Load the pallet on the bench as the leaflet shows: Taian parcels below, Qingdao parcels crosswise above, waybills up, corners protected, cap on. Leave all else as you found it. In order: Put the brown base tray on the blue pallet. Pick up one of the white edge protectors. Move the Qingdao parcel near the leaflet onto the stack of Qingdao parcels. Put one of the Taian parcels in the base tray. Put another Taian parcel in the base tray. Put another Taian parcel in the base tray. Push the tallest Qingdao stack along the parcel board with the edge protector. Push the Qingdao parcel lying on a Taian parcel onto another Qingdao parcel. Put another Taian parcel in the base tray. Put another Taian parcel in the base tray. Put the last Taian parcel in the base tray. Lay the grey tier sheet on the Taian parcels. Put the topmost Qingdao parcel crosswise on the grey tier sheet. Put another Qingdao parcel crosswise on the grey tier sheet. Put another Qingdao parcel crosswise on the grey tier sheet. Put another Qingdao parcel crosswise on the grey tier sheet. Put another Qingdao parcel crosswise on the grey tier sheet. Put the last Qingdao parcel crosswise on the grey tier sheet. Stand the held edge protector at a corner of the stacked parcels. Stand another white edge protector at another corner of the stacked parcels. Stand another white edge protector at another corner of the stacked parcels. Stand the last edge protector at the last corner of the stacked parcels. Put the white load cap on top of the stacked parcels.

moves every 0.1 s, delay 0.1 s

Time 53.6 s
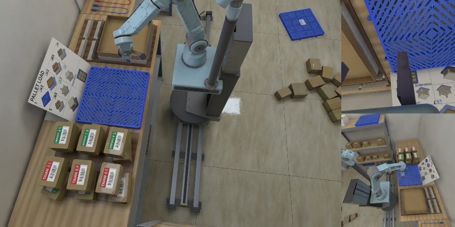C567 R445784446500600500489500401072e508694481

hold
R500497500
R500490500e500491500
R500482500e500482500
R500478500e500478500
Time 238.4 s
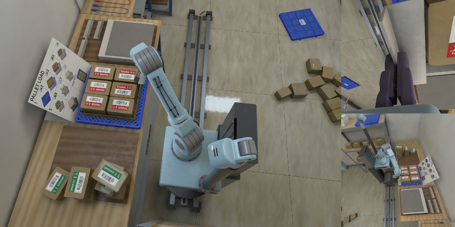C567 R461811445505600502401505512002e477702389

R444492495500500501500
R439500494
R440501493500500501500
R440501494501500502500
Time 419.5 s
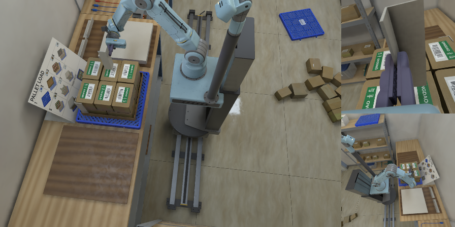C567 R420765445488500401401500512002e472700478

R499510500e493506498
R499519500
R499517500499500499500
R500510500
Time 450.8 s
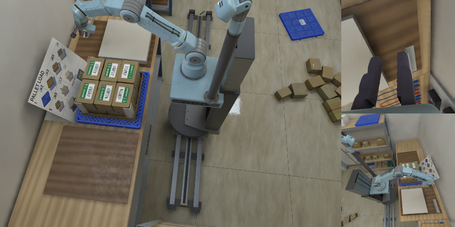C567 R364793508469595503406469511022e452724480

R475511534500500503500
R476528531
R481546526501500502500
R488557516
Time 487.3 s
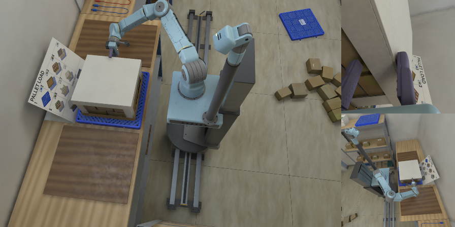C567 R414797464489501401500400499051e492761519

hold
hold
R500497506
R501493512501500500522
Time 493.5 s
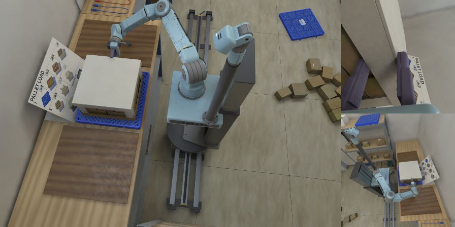C567 R415797464489498401500400502039e494761520

R500500500501500500500
hold
hold
R500500500500500500511
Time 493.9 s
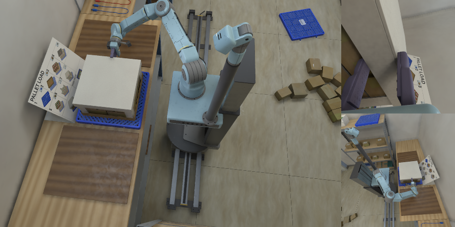C567 R416797464489500401500400500039e493760520

hold
hold
hold
hold
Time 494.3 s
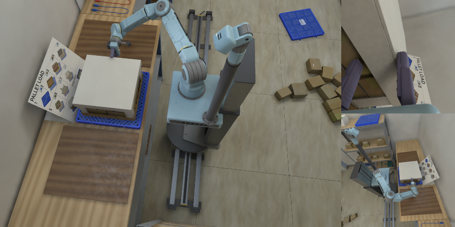C567 R416797464489500401500400500050e493760520

hold
R501498507
R502494515501500500522
R502488521504500499500
R502481522508500499500
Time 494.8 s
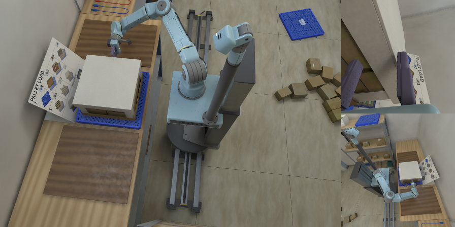C567 R416795468489501401500400499053e494760520

R503471521513500499500
R503465517516500498500
R502465514517500498500
R501471511514500498500
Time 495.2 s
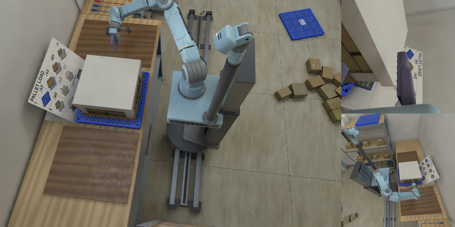C567 R417782476489522403497402479072e497744517

R500483507508500499500
hold
hold
hold
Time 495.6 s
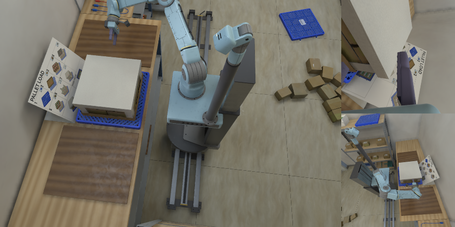C567 R417777479490532406496405468072e498734513

hold
hold
hold
hold
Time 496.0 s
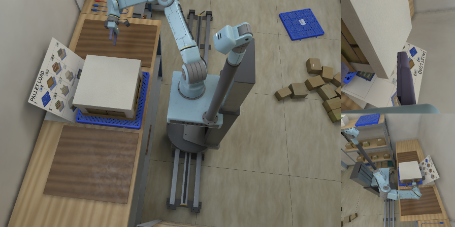C567 R417777479490532406496405469072e498734513

hold
hold
hold
hold
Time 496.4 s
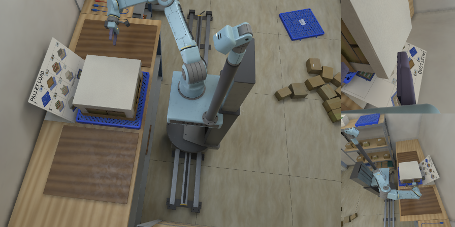C567 R417777479490532406496405469072e498734513

done
